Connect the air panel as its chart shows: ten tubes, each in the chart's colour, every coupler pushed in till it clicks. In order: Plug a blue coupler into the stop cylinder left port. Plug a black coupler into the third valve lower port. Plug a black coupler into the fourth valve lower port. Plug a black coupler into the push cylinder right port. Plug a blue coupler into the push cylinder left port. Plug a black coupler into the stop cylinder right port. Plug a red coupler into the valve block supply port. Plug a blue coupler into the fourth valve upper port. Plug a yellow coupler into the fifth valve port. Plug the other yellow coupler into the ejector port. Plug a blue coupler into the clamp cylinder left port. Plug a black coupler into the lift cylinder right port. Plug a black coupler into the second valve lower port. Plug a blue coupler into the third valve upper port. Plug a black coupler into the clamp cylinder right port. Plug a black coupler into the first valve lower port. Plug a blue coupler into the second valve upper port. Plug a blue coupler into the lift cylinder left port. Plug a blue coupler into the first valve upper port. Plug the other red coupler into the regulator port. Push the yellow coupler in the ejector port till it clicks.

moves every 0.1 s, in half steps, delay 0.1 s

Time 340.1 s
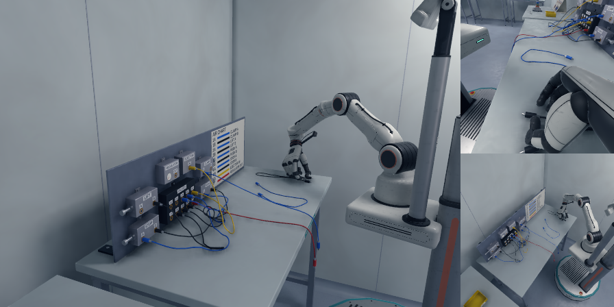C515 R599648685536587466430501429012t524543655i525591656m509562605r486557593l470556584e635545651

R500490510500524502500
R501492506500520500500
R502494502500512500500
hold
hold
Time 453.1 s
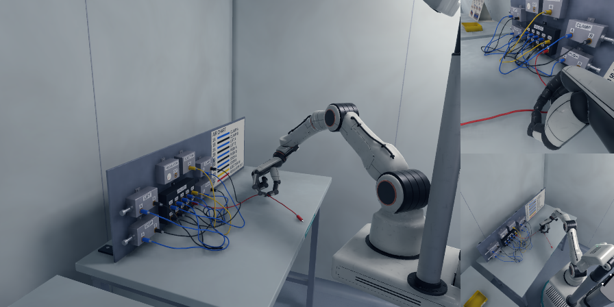C515 R538647613507586450402498483000t526555655i527574657m509564589r486561580l469560572e598552567

R493534515503498494500
R497518508
Ri501495497
Rt499503498i501497498
Rt499503499m500499503r500499502l501499502
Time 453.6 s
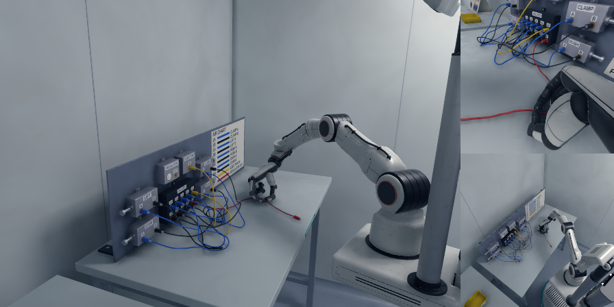C515 R537652616509587451402500482000t526555655i527574657m509564589r486561580l469560572e596557569

Rt499504498m500499504r500499503l501498503
R495498505500504500500t500506497i501494497
R487496514500506500500t500508496i501492495m500501500r500501500l501500500
R485496518502506500500m500501498r500501498l500501498
R487498516502506500500i501492496
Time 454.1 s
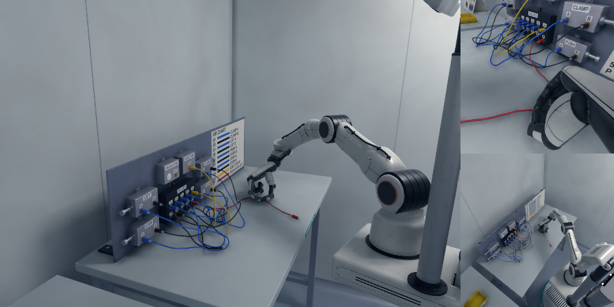C515 R535652618508587451401500485000t526555654i527573656m509564591r486561582l469558574e596559569

R493500507500504500500t499503498i500498498m500499502r500499501l501500501
R498498502t499494500i499509500m500496506r500497505l500499505
Rt499489500i498516500m500498512r500497510l501497509
Rt499488501i498515501
Rm500501506r500500506l500500504
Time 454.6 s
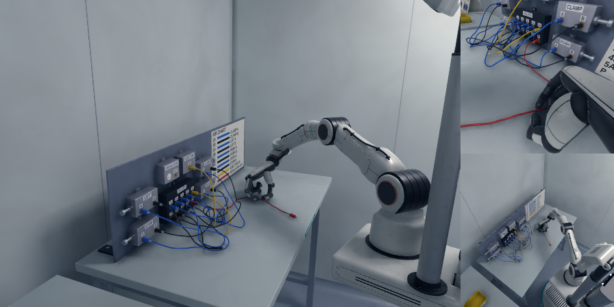C515 R534652620507587451401500487007t525546654i525588656m509561602r486557590l470556582e595561570

Rt500497500i500502500m500500503r500500503l500500503
Rm500500502r500500503
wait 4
R500496498
R503478494
R506460491
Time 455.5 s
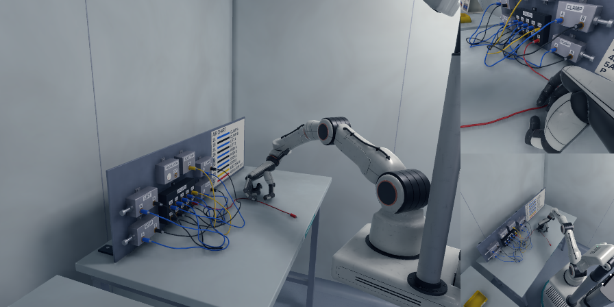C515 R534651620507587451401500487012t525543654i525590656m509561605r486557594l469556585e596559569

R508450489
R508454489
R503472492
R501490496
hold
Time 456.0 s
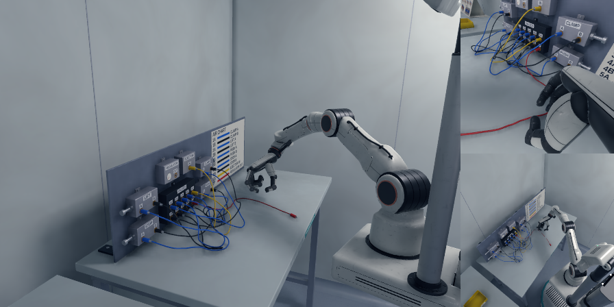C515 R535641618507587451401500487012t525543654i525590656m509561605r486557594l469556585e597552567

hold
R511486496499500504500
R521474494501498506500
R532462489500496510500
R542458483500492512500
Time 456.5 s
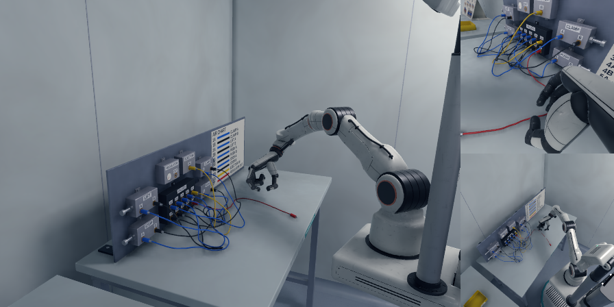C515 R538638617504587451401497486012t525543654i525590656m509561605r486557594l469556585e600548565

R548456472500488510500
R548462458501484508500
R547480439500478502500
R543498426499472496500
R534516421500470490500
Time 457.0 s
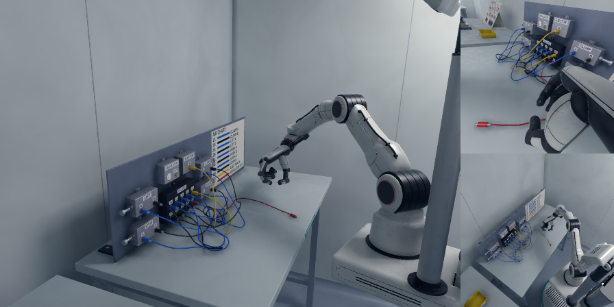C515 R550630606505588453405491471012t525543654i525590656m509561605r486557594l469556585e604536559

R528528422500470488500
R519538436498474487500
R512544453498482487500
R506546475499490492500
R502538488
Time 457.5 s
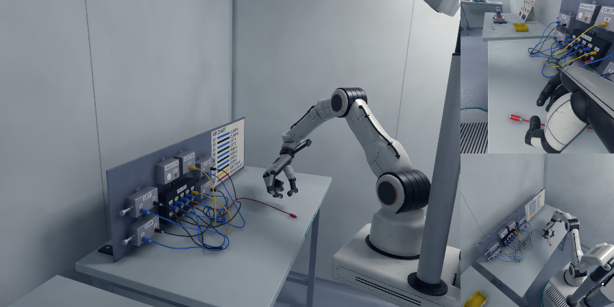C515 R557639590524587456413500451012t525543654i525590656m509561605r486557594l469556585e600534556

R501520494500498500500
hold
hold
hold
R511502484500498500500
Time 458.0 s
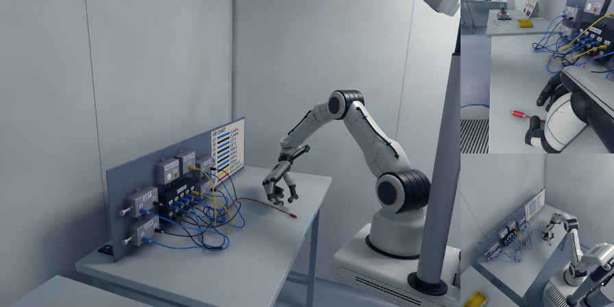C515 R557643589525587457414500450012t525543654i525590656m509561605r486557594l469556585e599535556

R520506467500496500500
R523512459502496500500
R518516465502494500500
R515522474500494500500
R509524485500496500500
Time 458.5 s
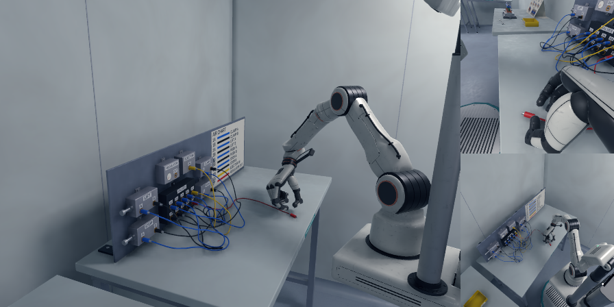C515 R562647582527587458416500446012t525543654i525590656m509561605r486557594l469556585e600531553

R506524491
R501520496
R500516498
R500512498t500503500i500497500
R500506498t499505500i500495500
